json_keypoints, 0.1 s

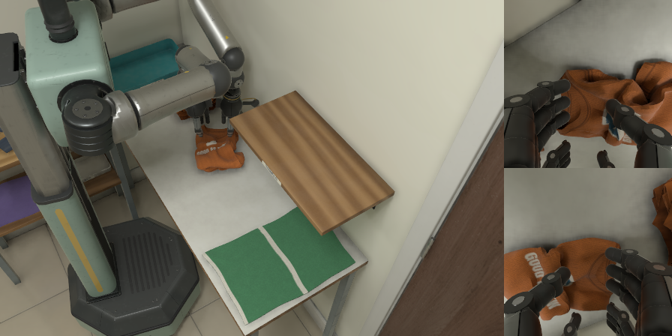R 386 148 829, 9 -2 -100, 28 96 1, 44, tips 0 -31 145, 23 30 147, 0 30 147, -23 30 147. L 487 121 825, -6 2 -100, -27 -96 0, 44, tips 0 31 145, 23 -30 147, 0 -30 147, -23 -30 146. Base. Camera 193 -1079 2130, 19 59 -78, 96 -29 1
{"right": {"points": [374.6, 150.7, 948.1, 376.6, 117.3, 828.5, 394.6, 178.9, 828.8], "thumb": [0.0, -31.5, 145.1], "index": [23.0, 29.7, 146.7], "middle": [0.0, 30.4, 146.7], "ring": [-23.0, 29.9, 146.8]}, "left": {"points": [495.1, 118.1, 944.5, 478.9, 89.9, 824.7, 495.8, 151.2, 824.8], "thumb": [0.0, 31.3, 144.7], "index": [23.0, -30.2, 146.7], "middle": [0.0, -30.0, 146.7], "ring": [-23.0, -30.1, 146.4]}, "base": [0.0, 0.0, 0.000]}

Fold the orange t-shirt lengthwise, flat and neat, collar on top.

{"right": {"points": [375.2, 150.7, 944.3, 377.4, 117.6, 824.6, 395.1, 178.6, 825.0], "thumb": [0.0, -31.4, 145.2], "index": [23.0, 30.0, 146.8], "middle": [0.0, 29.8, 146.0], "ring": [-23.0, 29.3, 146.1]}, "left": {"points": [495.7, 117.9, 941.6, 479.5, 89.4, 821.8, 496.6, 151.3, 821.9], "thumb": [0.0, 31.9, 144.8], "index": [23.0, -29.5, 146.8], "middle": [0.0, -29.6, 146.7], "ring": [-23.0, -30.6, 146.9]}, "base": [0.0, 0.0, -0.001]}
